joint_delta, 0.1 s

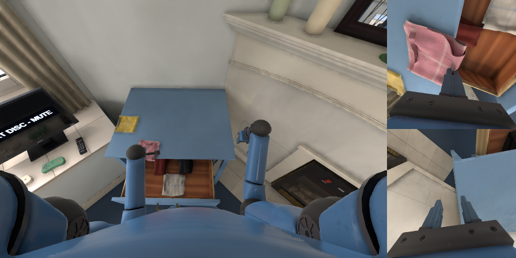R joints 10 3 116 3 -104 -9, 489 -276 287, 27 0 -96, 0 100 0, 44. L joints 7 -11 114 -10 -86 84, 420 297 198, 26 20 -94, -96 0 -26, 3. Torso joints 679. Base. Head 0 56. Camera 101 0 987, 56 0 -83, 0 -100 0

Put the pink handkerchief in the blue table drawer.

L496487508495510502501 B500500500
